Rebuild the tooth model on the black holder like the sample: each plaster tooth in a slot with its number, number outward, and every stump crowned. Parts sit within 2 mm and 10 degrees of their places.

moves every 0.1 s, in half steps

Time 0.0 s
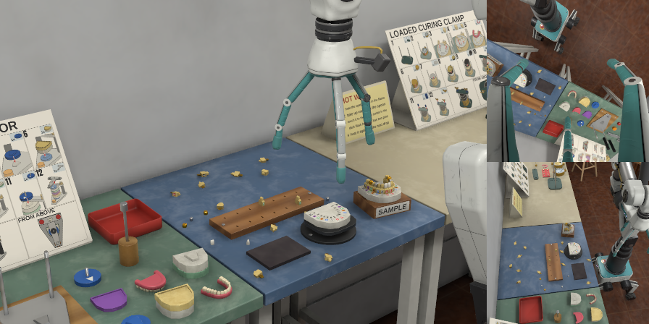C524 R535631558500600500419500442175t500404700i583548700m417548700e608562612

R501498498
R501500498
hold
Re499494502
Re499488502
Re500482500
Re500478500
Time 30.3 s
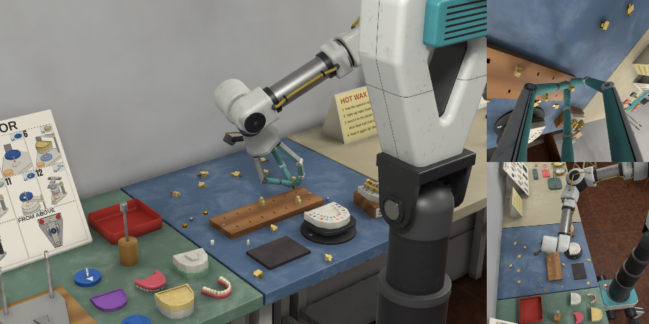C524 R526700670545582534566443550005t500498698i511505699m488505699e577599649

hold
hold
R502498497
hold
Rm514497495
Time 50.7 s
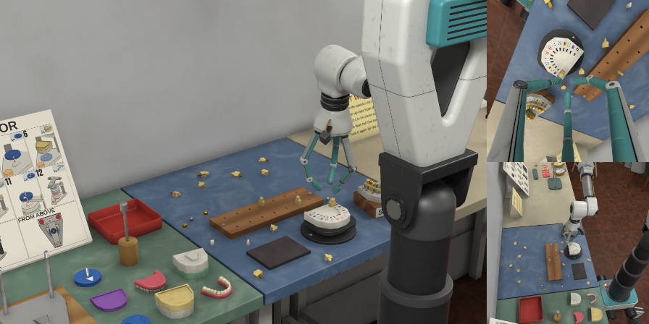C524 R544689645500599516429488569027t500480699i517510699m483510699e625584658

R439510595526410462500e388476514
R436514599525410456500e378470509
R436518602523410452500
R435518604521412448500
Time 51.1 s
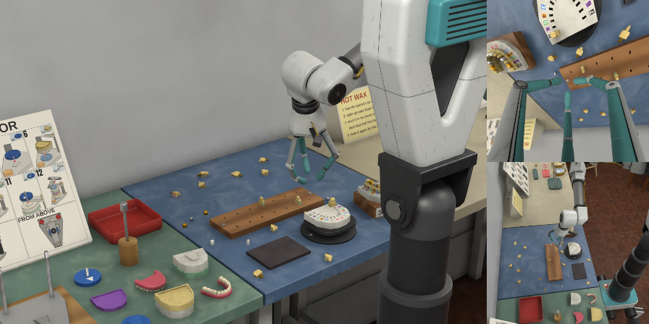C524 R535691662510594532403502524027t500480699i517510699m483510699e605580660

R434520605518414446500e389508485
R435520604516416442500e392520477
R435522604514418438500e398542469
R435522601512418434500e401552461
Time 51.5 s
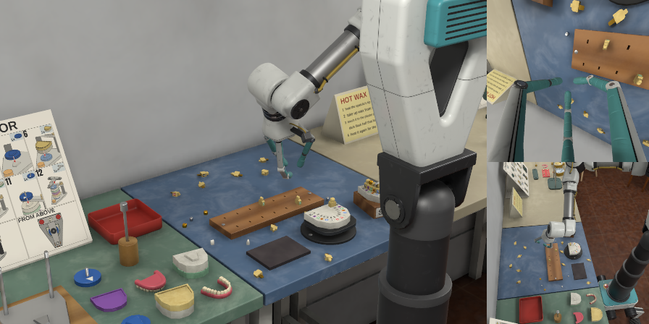C524 R525695681520586547408534479027t500480699i517510699m483510699e586582657

R436524599509422432500e407568453
R438528596505426429500e410580443
R443532590505432429500e416592432
R455534571504442438500e426586432
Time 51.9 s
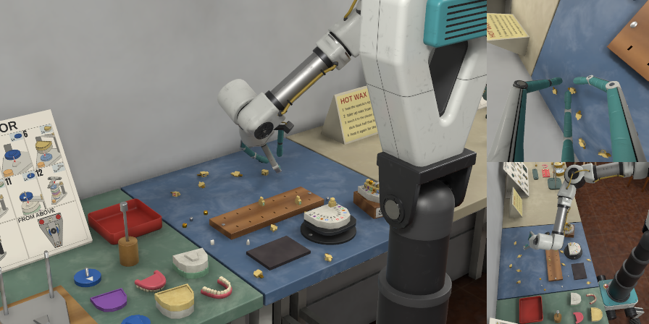C524 R516699699530574560445565447027t500480699i517510699m483510699e571594648

R467532550503456452500e441574439
R481522528502474471500e465548457
hold
hold
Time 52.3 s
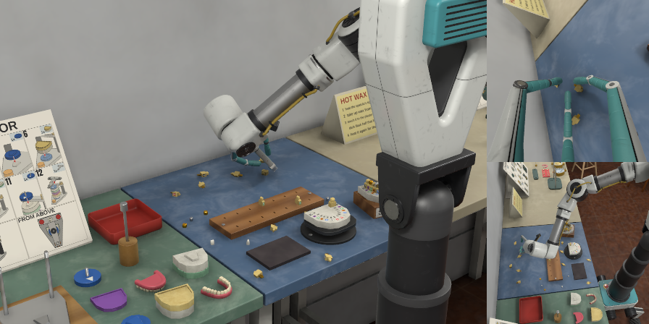C524 R512703707533567566471574439027t500480699i517510699m483510699e563603640

hold
hold
hold
hold
R500508490
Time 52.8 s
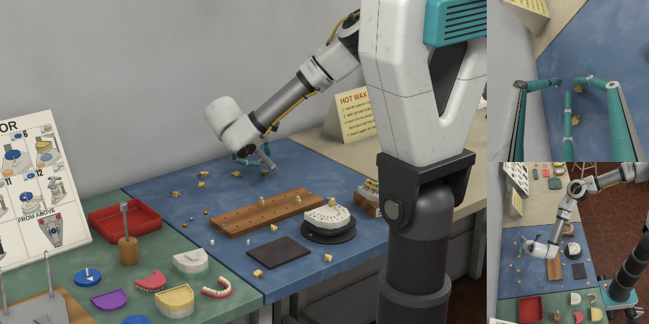C524 R512703707533567567471574439027t500480699i517510699m483510699e563603640

R498516483500498500500
R497522480
R497520480
R498516486
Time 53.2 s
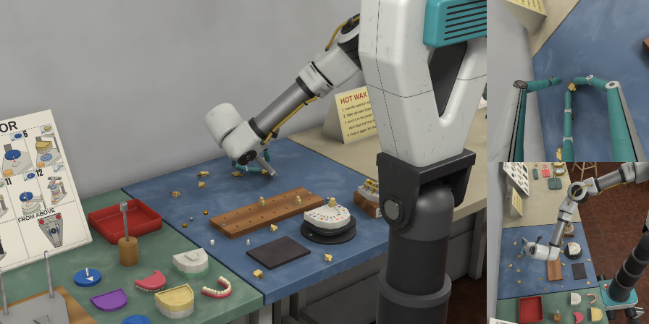C524 R512707704532567567472574439027t500480699i517510699m483510699e562605639

R499512492
hold
Ri500501501
hold
Rm499503501
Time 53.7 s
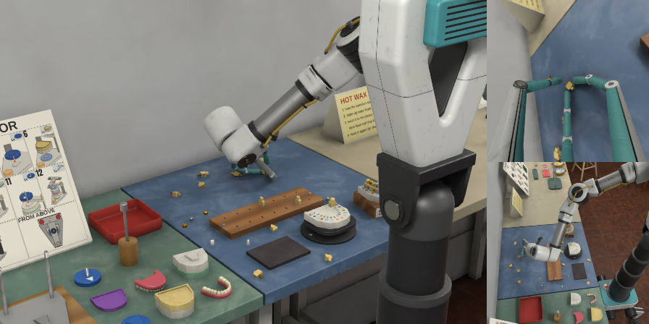C524 R511708704532567567472574439025t500480699i517508699m483508699e562606638

Rt500505500i496500501m503500501
hold
Rt500505500i495499500m504500500
Rt500505500i495499500m505499500
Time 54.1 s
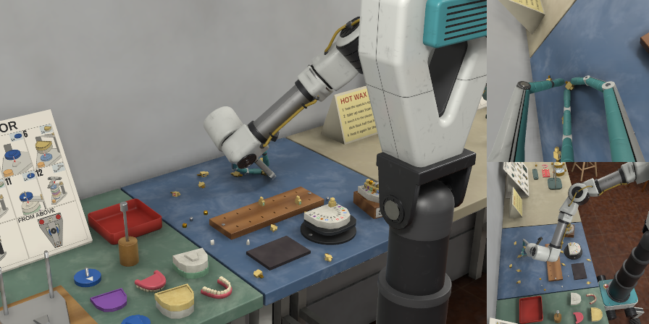C524 R511708704532567567472574439016t500486699i513506699m486506699e562607638

Rt500505500i495499500
Rt500505500i499502500m500502500
Rt500505500
Rt500505500
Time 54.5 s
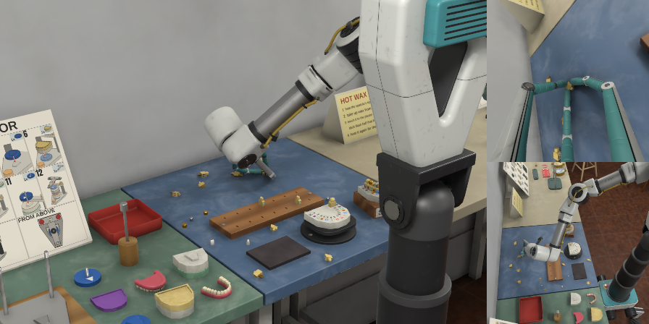C524 R511708704532567567472574439010t500493699i512505699m487506699e562607638

Rt500505500
Rt500502499i496499499m504500499
Rt500505497i490495497m509496497
Rt500507496i487494495m512494496
Rm512495496
Rt500505498
Rt500504499
Rm512496496
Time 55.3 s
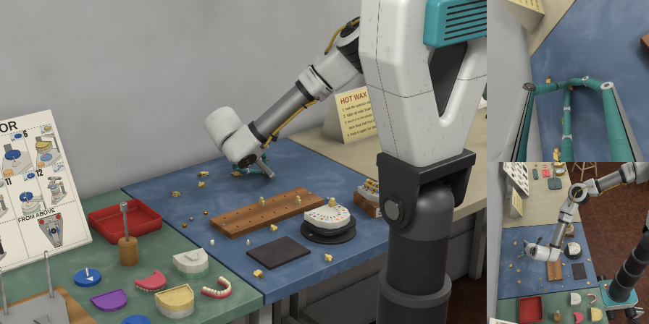C524 R511708704532567567472574439006t500497698i511504699m487505699e562607638

Ri488496496
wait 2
R500496497
R500492497m513497496
R500486497
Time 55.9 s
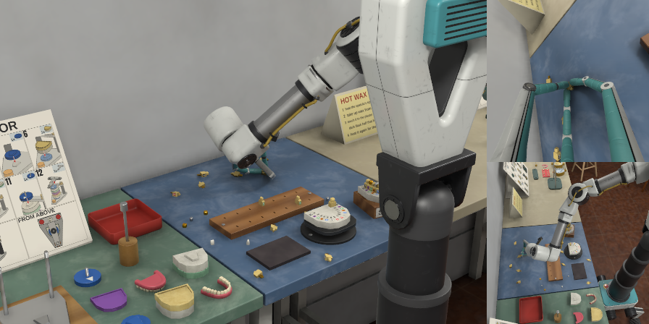C524 R511708704532567567472574439006t500497698i511505699m488505699e562606638

R501480496
R500468487496500505500t500503499i487497495
R498456473489502512500
R493448445475506526500
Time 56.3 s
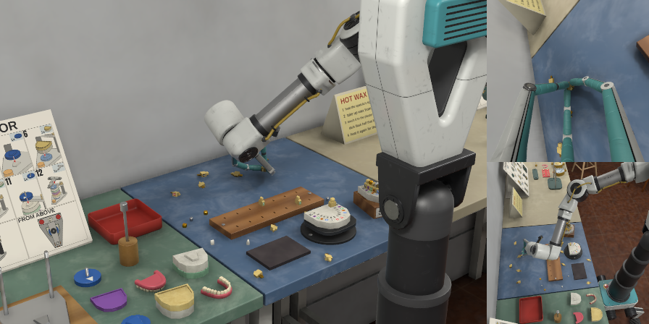C524 R511704702530569566470572438006t500497698i511505699m488506699e565603642

R491448418462510541500i487497496e587436570
R487454393450514550500
R484460378442516554500
R481468371439518555500
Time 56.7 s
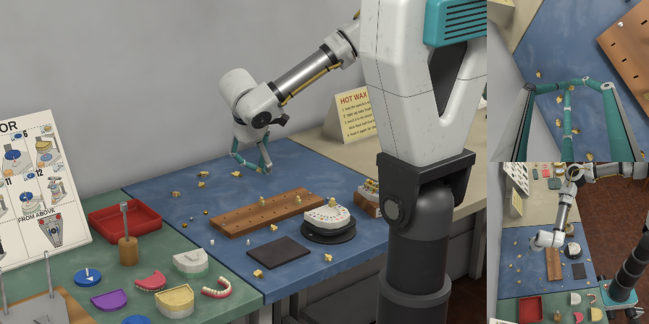C524 R508698686514588545450546426006t500497698i511505699m488506699e581594652

R481476368438518553500t500502499i486497495
R482482367436518549500t500502500
R482486367434518548500m513497496
R481490368433520547500e593524502
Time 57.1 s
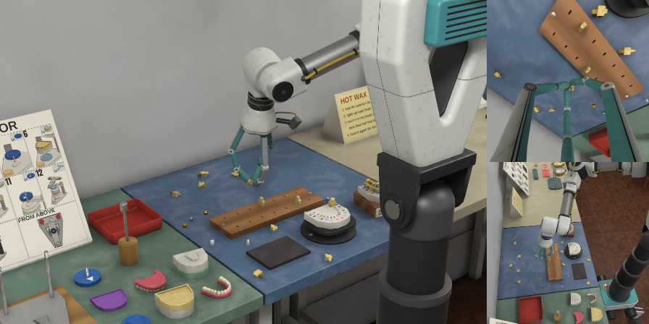C524 R503696663488599512435502424006t500497698i511505699m488506699e598594656

R482496370432520544500
R483506372429518542500
R484516381431518539500
R488530409443514533500
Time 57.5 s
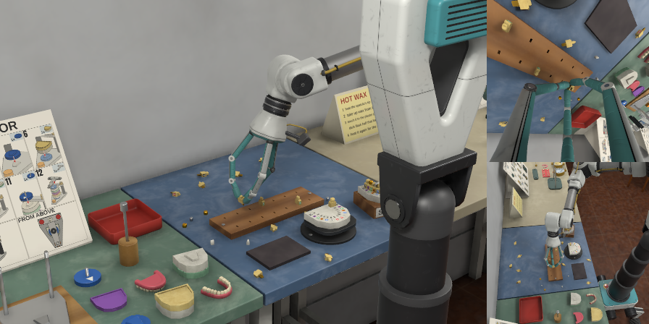C524 R498696640464591478433459438006t500497698i511505699m488506699e611600654

R492538437460510523500
R495530466478506513500t500501499m514497495
hold
hold
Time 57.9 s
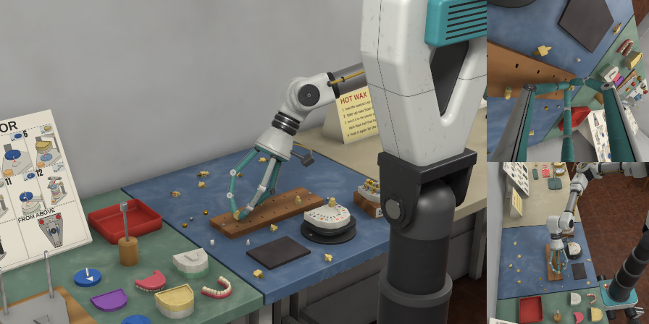C524 R496700631454582465435442450006t500497698i511505699m488506699e615606651

hold
hold
Ri486498495
hold
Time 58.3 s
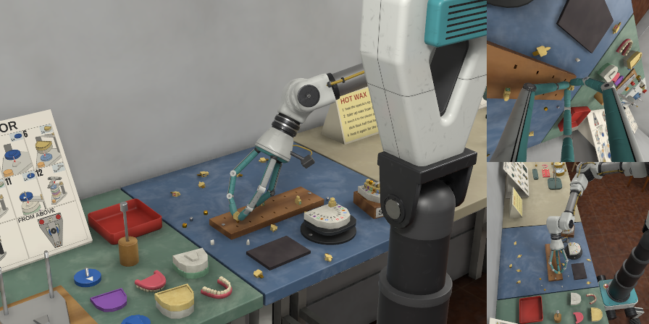C524 R496701631454581465435442451006t500497698i511505699m488506699e615607651

hold
R499500494499500502500
R499502494
R499508494
R501510496
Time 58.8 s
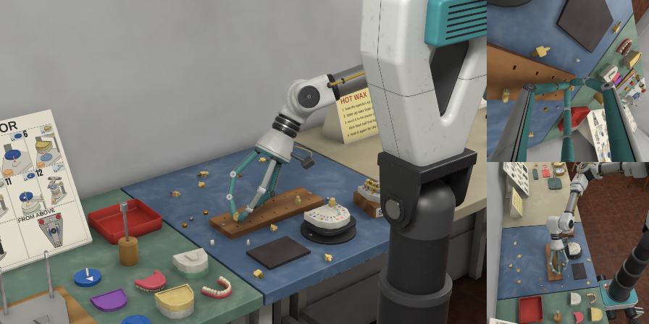C524 R496701631453581464436441451006t500497698i511505699m488506699e615607651

R501510496
R501508496
hold
R500504497
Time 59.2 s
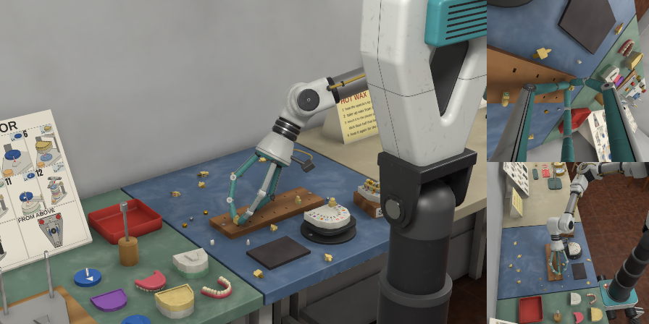C524 R496703631453581464436441451006t500497698i511505699m488506699e615608650

hold
hold
hold
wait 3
R500500497
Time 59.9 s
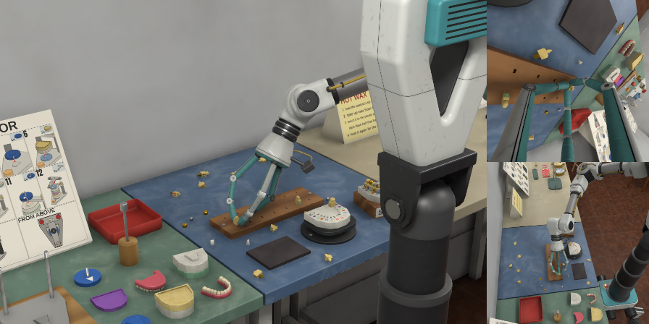C524 R496703631453581464436441451006t500497698i511505699m488506699e615608650

hold
R500502497
R500502497
R500502497
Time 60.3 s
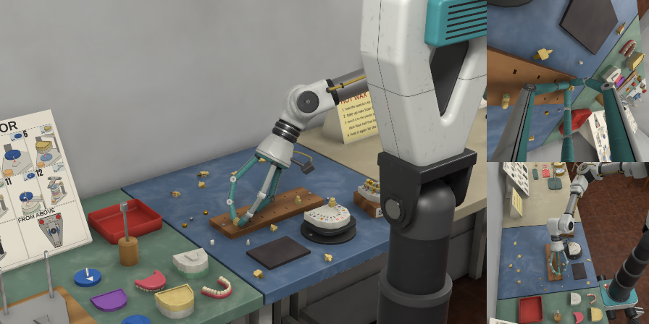C524 R496704631453581464436441451006t500497698i511505699m488506699e614609650

hold
R500500497
hold
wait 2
Rt500501500i489498496m510497496
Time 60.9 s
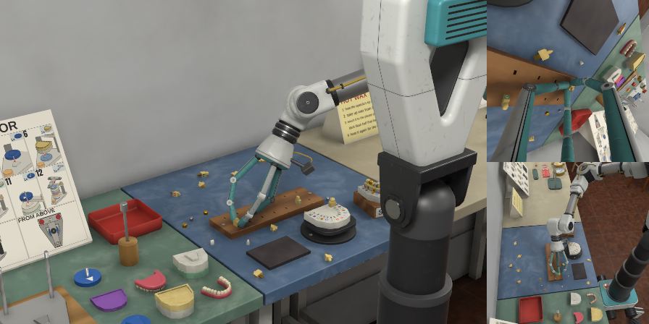C524 R496704631453581464436441451006t500497698i511505699m488506699e614609650

Ri496499499m504499499
Rt500499500i501500500m500501500
Ri501501500m499501500
Rt500498500i501501500m499501500
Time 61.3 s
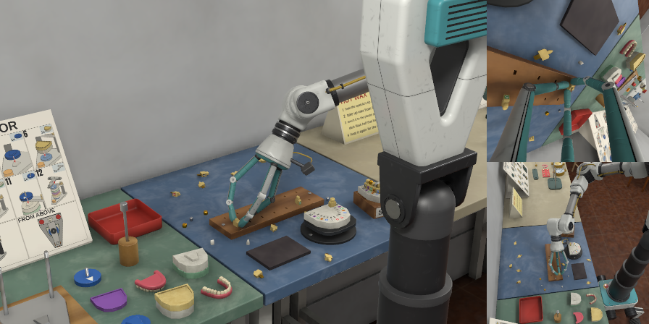C524 R496704631453581464436441451010t500496698i513506699m486507699e614609650

Rt500497500i501502500m498501500
Rt500492500i504503500m496503500
Rt500486501i506504500m494504500
Rt500484502i504502500m497503500
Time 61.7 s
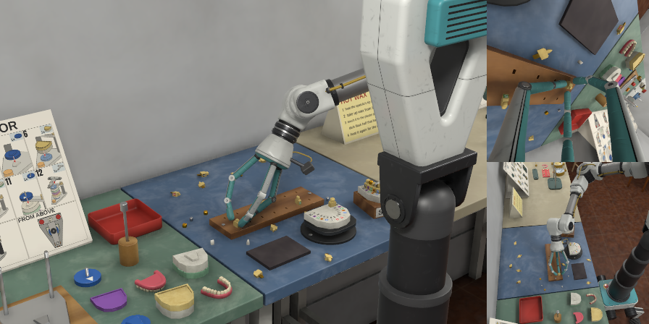C524 R496704631453581464436441451022t500489697i517510699m481510699e614609650

Rt500484503i501501500m500501500
Rt500485503m502499500
R503504500502500497500t500484504
R504504498505500494500t500484504
